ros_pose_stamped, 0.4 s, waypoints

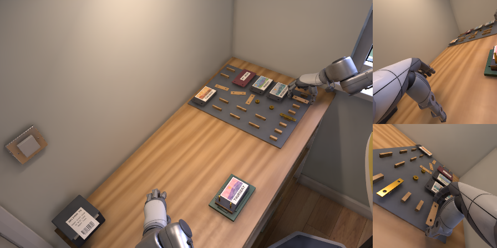R 242 -602 30, 2 -1 -100, 95 -32 2, 75, tips 11 5 134, 26 96 135, 7 96 136, -11 44 71. L 610 85 67, 5 -33 -94, -53 79 -31, 104, tips 9 10 133, 25 -112 135, 6 -113 135, -11 -113 131. Base. Camera 342 416 956, 28 -60 -75, -94 -33 -9
right_pose: {position: {x: 0.2422, y: -0.6021, z: 0.0303}, orientation: {x: 0.813, y: 0.582, z: 0.008, w: 0.010}}
right_gripper: {position: 0.0749}
right_thumb: {thumb_x: 0.0111, thumb_y: 0.0053, thumb_z: 0.1341}
right_index: {index_x: 0.0261, index_y: 0.0963, index_z: 0.1355}
right_middle: {middle_x: 0.0070, middle_y: 0.0965, middle_z: 0.1357}
right_ring: {ring_x: -0.0112, ring_y: 0.0439, ring_z: 0.0707}
left_pose: {position: {x: 0.6102, y: 0.0852, z: 0.0667}, orientation: {x: 0.279, y: -0.945, z: 0.170, w: 0.022}}
left_gripper: {position: 0.1037}
left_thumb: {thumb_x: 0.0088, thumb_y: 0.0099, thumb_z: 0.1331}
left_index: {index_x: 0.0249, index_y: -0.1124, index_z: 0.1349}
left_middle: {middle_x: 0.0065, middle_y: -0.1126, middle_z: 0.1353}
left_ring: {ring_x: -0.0113, ring_y: -0.1133, ring_z: 0.1313}
base: {forward: 0.0000, left: 0.0000, turn_left: 0.000}

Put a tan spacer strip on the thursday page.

right_pose: {position: {x: 0.2421, y: -0.6021, z: 0.0306}, orientation: {x: 0.813, y: 0.582, z: 0.008, w: 0.010}}
right_gripper: {position: 0.0625}
right_thumb: {thumb_x: 0.0121, thumb_y: 0.0093, thumb_z: 0.1341}
right_index: {index_x: 0.0253, index_y: 0.0880, index_z: 0.1355}
right_middle: {middle_x: 0.0070, middle_y: 0.0882, middle_z: 0.1357}
right_ring: {ring_x: -0.0113, ring_y: 0.0441, ring_z: 0.0701}
left_pose: {position: {x: 0.6102, y: 0.0853, z: 0.0667}, orientation: {x: 0.279, y: -0.945, z: 0.170, w: 0.022}}
